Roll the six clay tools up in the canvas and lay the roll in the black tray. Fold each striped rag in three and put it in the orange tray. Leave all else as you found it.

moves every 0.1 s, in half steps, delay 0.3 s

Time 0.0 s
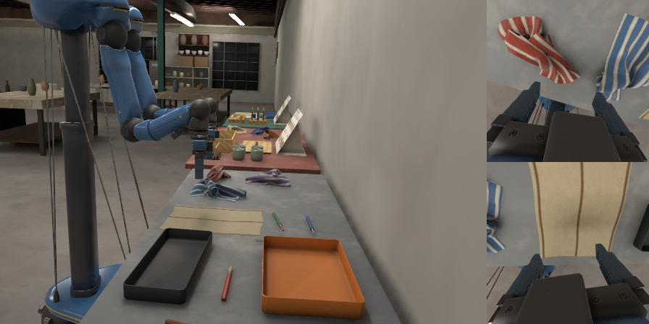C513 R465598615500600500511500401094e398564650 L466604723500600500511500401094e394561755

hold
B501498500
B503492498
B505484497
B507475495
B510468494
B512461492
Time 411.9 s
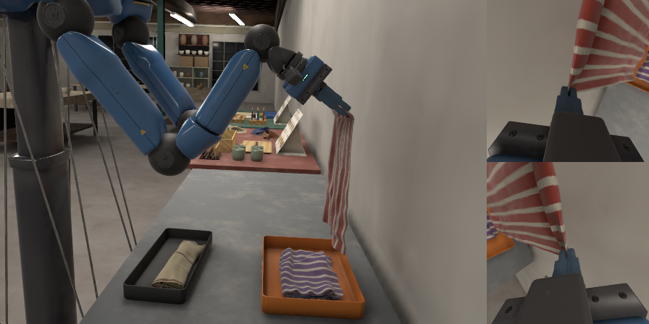C513 R558522475581559495559419497003e461551481 L561522529581559495442581504003e466545561

hold
R500508500e500508500 L500508500e500508500
R500524500e500524500 L500524500e500524500
R500538500e498538501 L500538500e498538501
R500546500e496544500 L500546500e496544502
R500548500e494544501 L500548500e496544502
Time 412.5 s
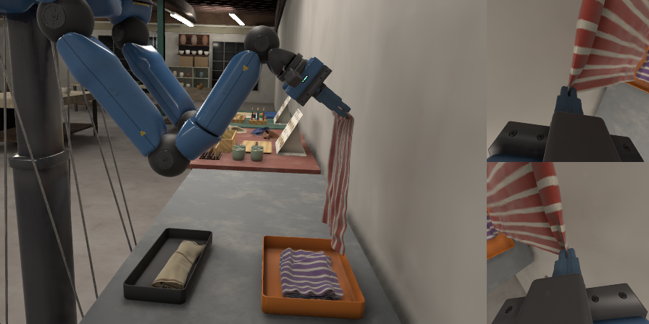C513 R558524476581559495559419497003e461551481 L561524529581559495442581504003e465546561

R500542500e497542499 L500544500e498542501
R498538501e500540500 L498538501e500540500
R497528499e506536499 L498528501e505536497
R498512501e509520500 Le507520496
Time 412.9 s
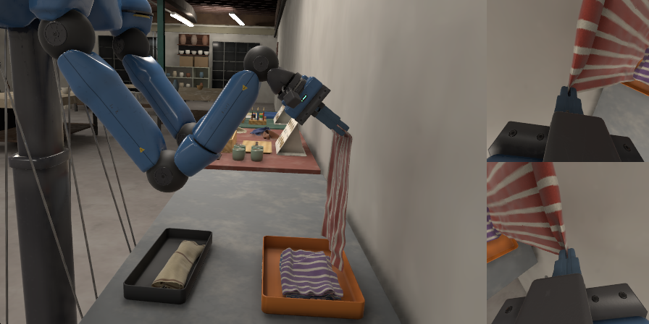C513 R558534476581559495559419497003e460561482 L562535529581559495442581504003e465555561

R500500500 L500500500
hold
hold
hold
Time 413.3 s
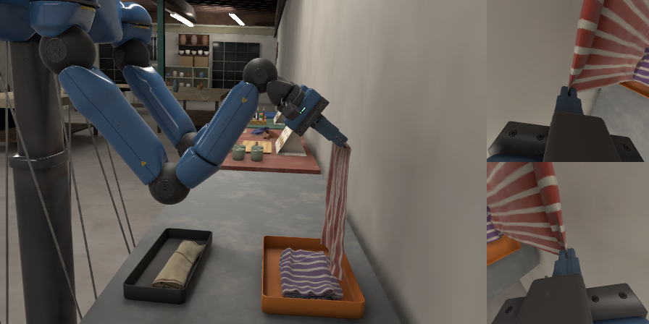C513 R558539476581559495558419497003e461568481 L562539529581558495442581504003e466562561

hold
hold
R505504502 L503504501
R511508503501500502500 L508508502501500502500
R515510506 L514510504499498503500
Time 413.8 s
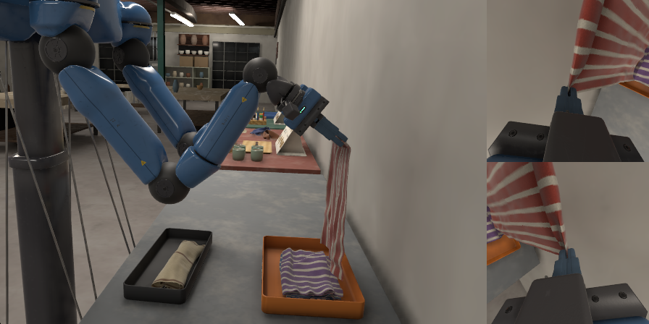C513 R558539476581559495559419497003e461568481 L561539529581558495442581504003e466562561

R517514506499498503500 L515514503499498503500
R516522505500498504500 L512520505500498504500
R510524506500498504500 L506524506500498504500
R494522506500500504500 L491522505500500504500
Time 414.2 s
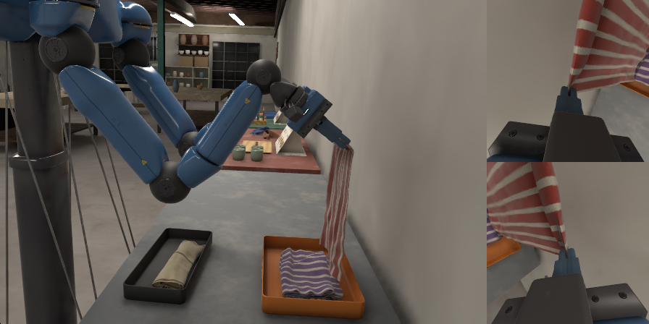C513 R560541476580559495559419496003e461567482 L563541530580559495441580503003e466562561

R477518504 L475518505
R467514502501500502500 L467514502501500502500
R466514501499500503500 L466516501
R469516501499500503500 L469516501499500503500
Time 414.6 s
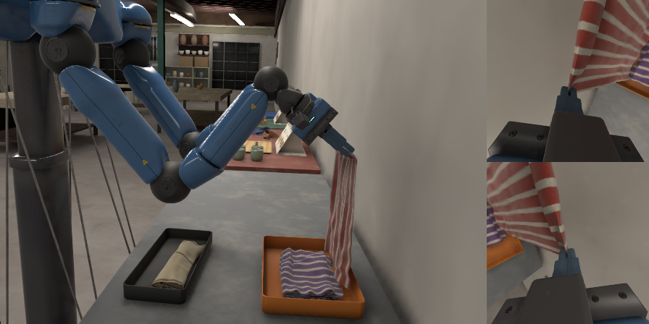C513 R562546477578562496562422497003e461568482 L564546530578562496438578503003e466563562

R470518503502500504500 L470518503500500504500
R471520502502500504500 L471520502
R473522501499500503500 L473522501500500504500
R473522501499500503500 L473522501
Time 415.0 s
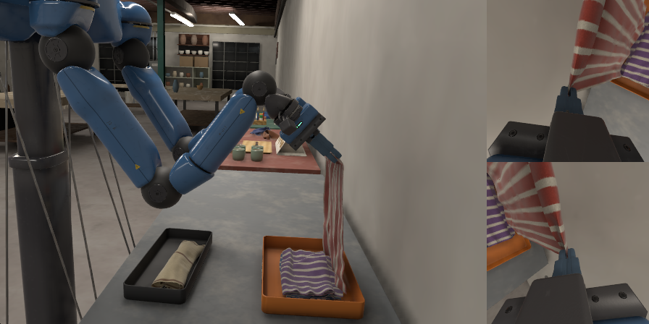C513 R555550478577564496563423497003e456571483 L557550531577563496437577503003e461567563

R473522501500500504500 L473524501501500502500
R473524501 L473524501501500502500
R473524501499500503500 L475524500500500504500
R476524502500500504500 L476524502
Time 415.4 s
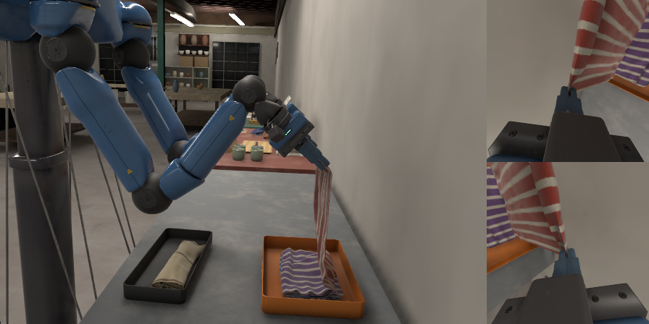C513 R549554478576565496565424497003e450575483 L551554531575566496435576503003e457570565

R476524502 L474522503499500503500
R473524501501500502500 L474522503500500504500
R473522501499500503500 L475524500
R476524502500500504500 L475526500501500502500
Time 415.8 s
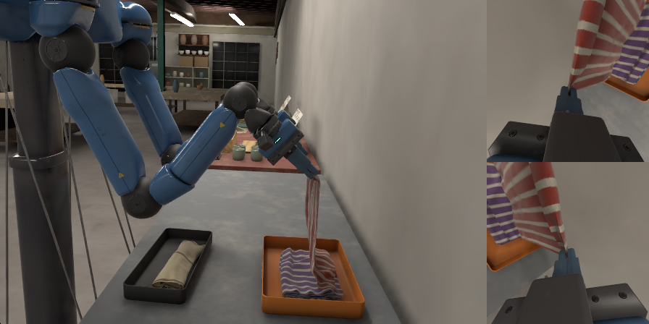C513 R543560478574567496567426497003e444578483 L545560531574567496433574503003e452573566

R476526502500500504500 L476526502500500504500
R478526501500500504500 L479526503500500504500
R482526501 L480524502500500504500
R487522501499500503500 L484522500
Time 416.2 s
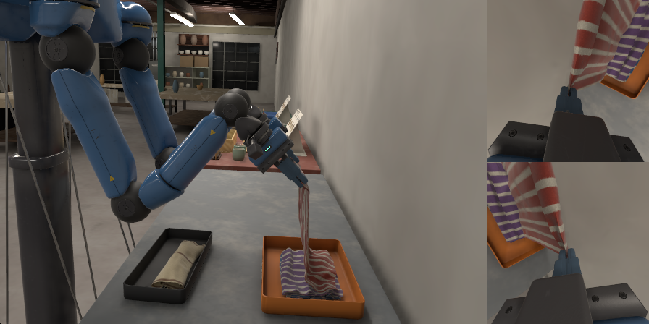C513 R537565479572569496569428497003e438581483 L540565532573569496431573503003e447576569

R487518501500500504500 L488518500501500502500
R491512500 L491514500501500502500
R494510501 L494510501499500503500
hold
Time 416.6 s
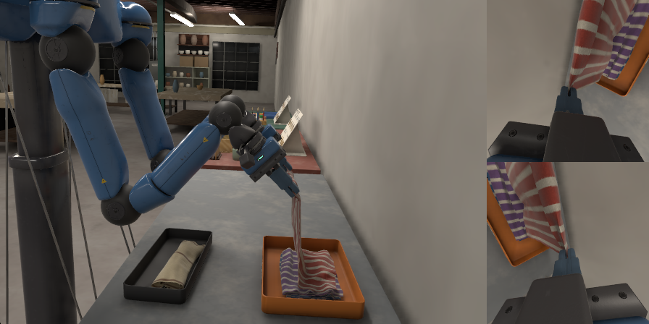C513 R533571479570571496571430497003e432583484 L535571532570571496429571503003e443579571

hold
hold
hold
hold
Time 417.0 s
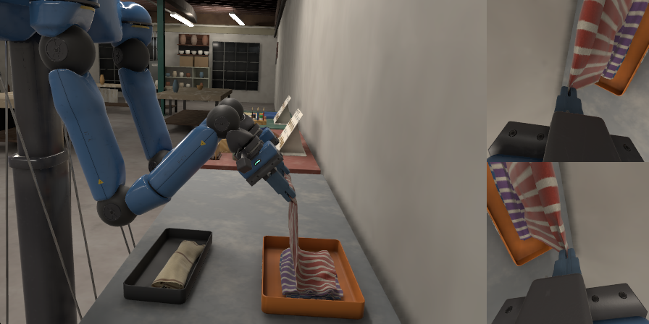C513 R532573479569572497572430497003e430583484 L534573532569572496428570503003e441579571

hold
hold
hold
hold
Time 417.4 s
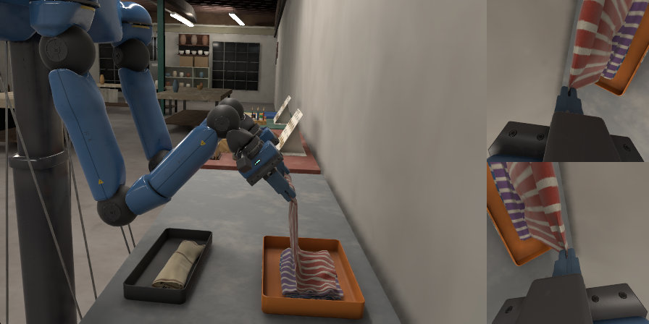C513 R532573479569572497572430497003e430583484 L534573532569572496428570503003e441579571

hold
R500500500 L500500500
R506504499501500502500 L504504500501500502500
R512510498500500504500 L511510499500500504500
R520514498499500507500 L520516498501500506500
R525518500500500509500 L527520499500500509500
R527520499501500506500 L527520499499500507500
R527522499501500506500 L527520499499500507500
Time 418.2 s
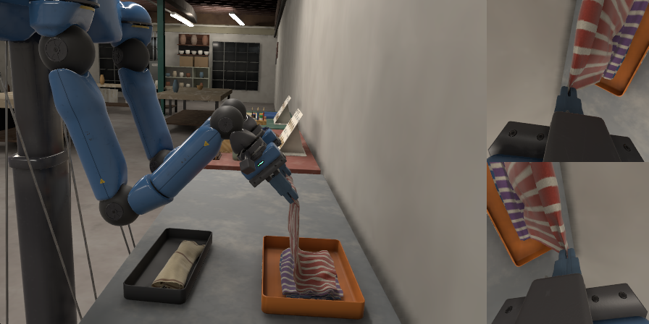C513 R534575479568573497573432496003e432583484 L536575532568573497427568503003e442579571

R525520500499500507500 L525520500499500507500
R524520498499500507500 L525520500501500506500
R524520498501500506500 L524522498502500508500
R527522499502500508500 L526520497499500507500
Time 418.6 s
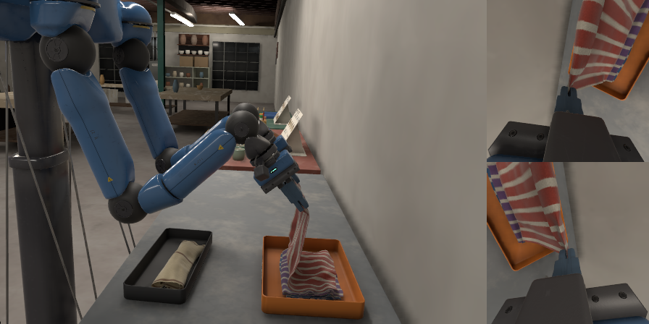C513 R540579479563577497577437496003e437581483 L542579532563577497423563503003e447577570

R527520499500500509500 L527520499499500507500
R527520499499500507500 L527520499499500507500
R525520500499500507500 L525520500500500509500
R524522498499500507500 L525522500502500508500
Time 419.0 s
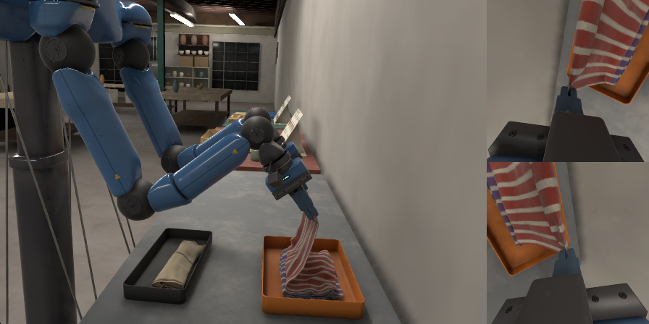C513 R546584478558581498581441496003e442579483 L548584531559581497419559503003e452574569

R524520498499500507500 L524522498501500506500
R524522498500500509500 L524520498499500507500
R525522500502500508500 L524522498500500509500
R524522498502500508500 L525522500500502509500
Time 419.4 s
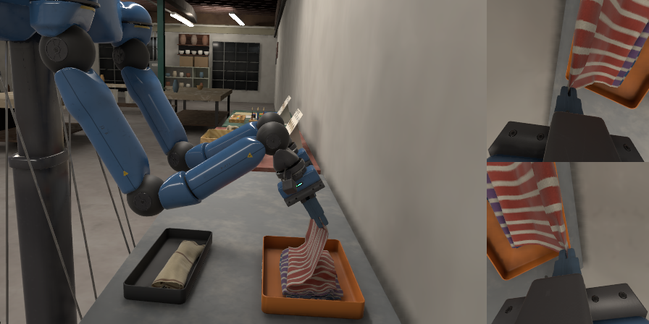C513 R551589478554584497584446496003e448576483 L554589531554584498416554504003e457571568

R524522498500500509500 L525522500500502509500
R522522499500500509500 L524522498500500509500
R522522499500500509500 L521522497500500509500
R522522499500500509500 L521522500500500509500
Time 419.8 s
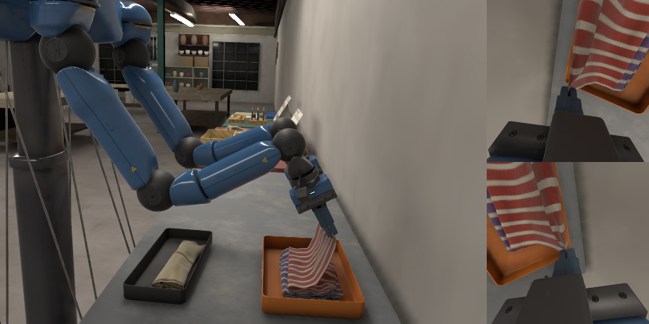C513 R557595478548588498588452496003e454573482 L560594531548588498412548505003e462567567

R518522499500500509500 L518522499500500509500
R513520499499500507500 L515520498499500507500
R509514500500500504500 L509514500498500505500
R507508501500500504500 L505508502500500504500
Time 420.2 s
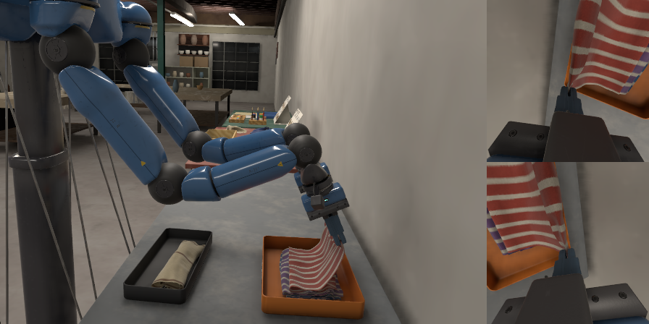C513 R562600477541591498591459496003e460568482 L565600531541591498409541505003e468562565

hold
hold
hold
hold
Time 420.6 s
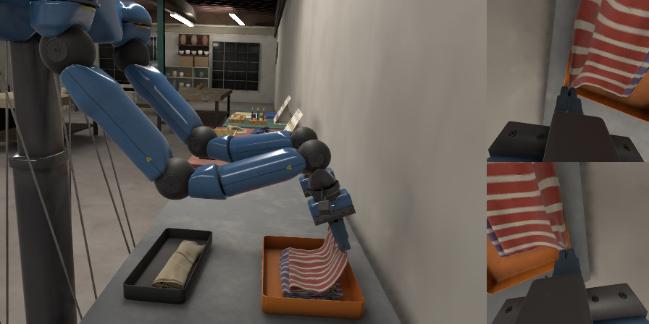C513 R565603477537593498593463496003e464565482 L567603531537593498407537505003e472558565

L500500500
hold
R500500500 L500500500
R503504501501500502500 L503504501499500503500
R505510502500500504500 L505510502500500504500
R505518502500500509500 L505516502500500509500
R499524503501500513500 L499524503501500513500
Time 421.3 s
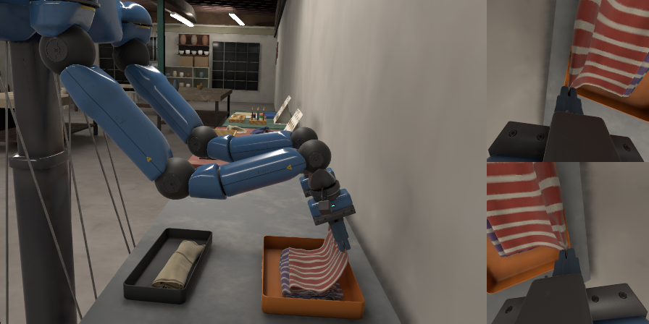C513 R564603477537593498593463496003e464565482 L567603531537593498407538505003e472558565

R488524502501500513500 L489524501501500513500
R479520503501500513500 L479520503501500513500
R473518501501500513500 L473518501501500513500
R473516501501500513500 L473518501501500513500
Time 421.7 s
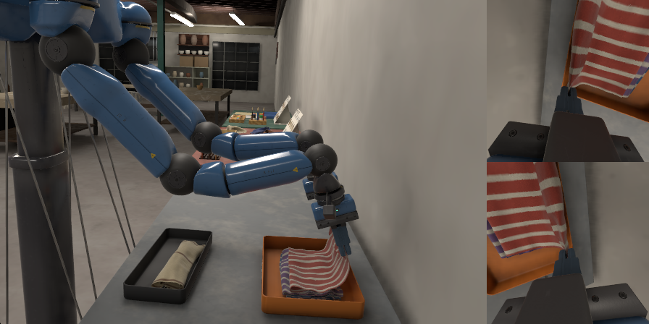C513 R565607478531595499595469495003e468562482 L568607531531595498405531505003e476554564

R473518501501500513500 L473518501502500512500
R473518501501500511500 L474516503501500511500
R473518501501500511500 L473518501500500512500
R473516501500500512500 L473516501500500512500
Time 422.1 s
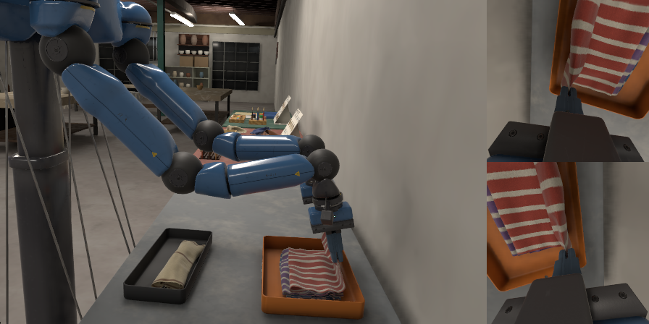C513 R560611478521598499598479495003e468561482 L562611531521598499402521505003e477553564

R473514501500500512500 L473514501501500511500
R474516503501500511500 L471516502501500511500
R476514502500500509500 L476514502500500509500
R479510500500500509500 L480512502499500507500
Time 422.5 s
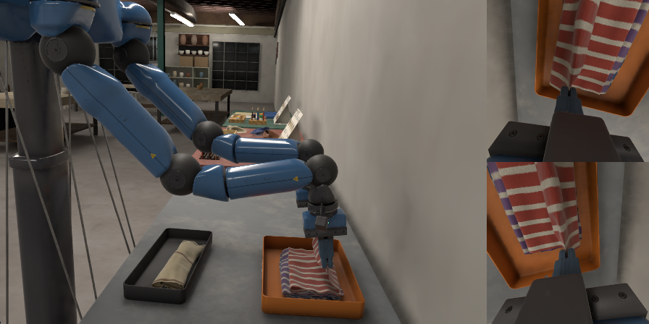C513 R554615478513599499599487495003e467562482 L557615531513599499401513505003e476554564

R485508502501500506500 L485508502499500507500
R489506501500500504500 L489506501
L496502500501500502500
L497500499
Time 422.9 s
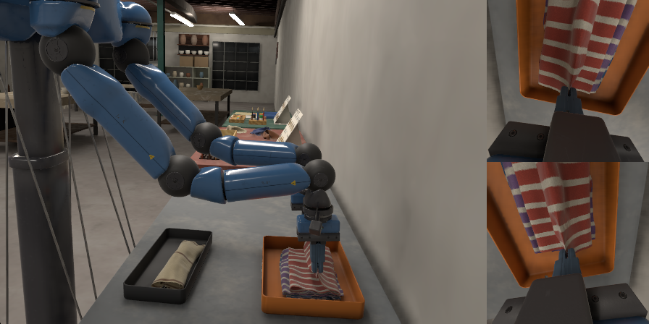C513 R549619479505600500600495495003e466563482 L552619532506600500400506505003e475555564

hold
hold
R493500499500500504500 L494500501500500504500
R487502501501500506515 L488502502499500507515
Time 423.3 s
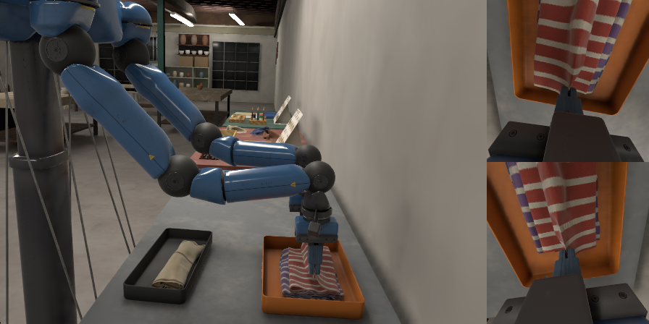C513 R548619479503600500600497495003e466563482 L550619532504600500400504505003e475555564

R487502501501500506500 L487502501499500507500
R487502501500500504531 L488502500501500506531
R487500501500500504500 L487500501500500504500
R485502502500500504540 L484500500500500504525
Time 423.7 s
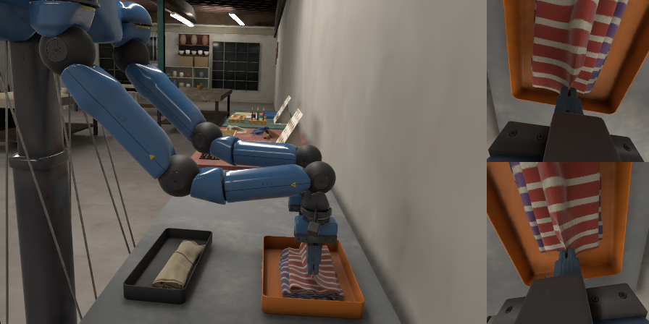C513 R546620479501600500600499495003e466563482 L549620532501600500400501505003e475555564

R482502501499500503528 L480502502
R479502503500500500522 L479504503500500500509
R476502502 L473502501499500498500
R470498500499500498509 L470498500500500496509
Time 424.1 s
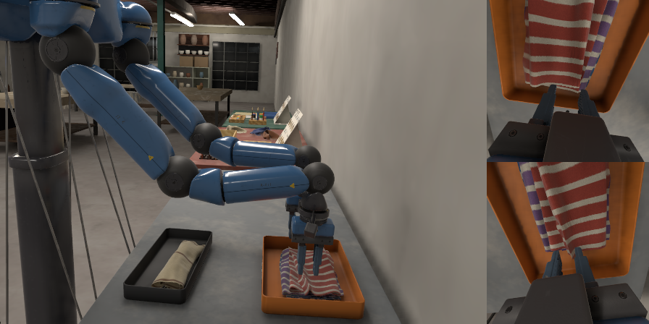C513 R543620479497600500600503495033e465564482 L546620532497600500400497505046e475555564

R469488501500500496500 L470488500500500496500
R471478502499500494510 L473478501500500496510
R478464501499500494500 L479464503500500496500
R485454502501500493510 L485454502501500493510
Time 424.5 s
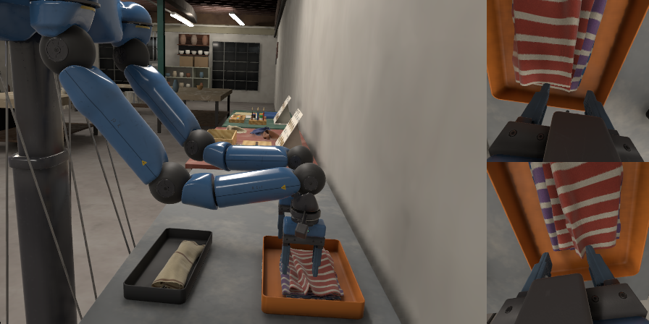C513 R538620479498600500600502495064e460569482 L540620532498600500400498505064e469562566

R491450500501500493500 L489448501500500491500
R493450499500500491510 L491450500500500491510
R496458500499500494500 L495460498501500493500
R496470500500500496500 L497472499
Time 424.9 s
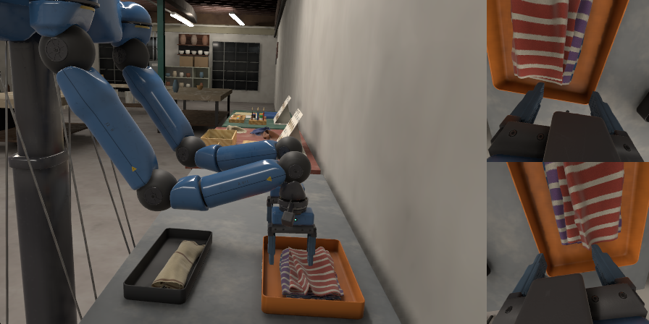C513 R533613479503600500600497495084e453573483 L536613532503600500400503505084e463567567

R500484500 L498484501499500498500
hold
hold
hold
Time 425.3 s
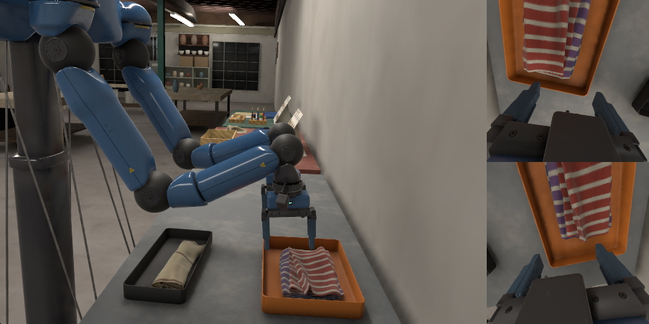C513 R532604479509600500599491495094e452574483 L534604532508600500400508505094e461568567

R501506502499498503492 L500500500
R505514504499496507475
R511520508501496511500
R514526508501496513462
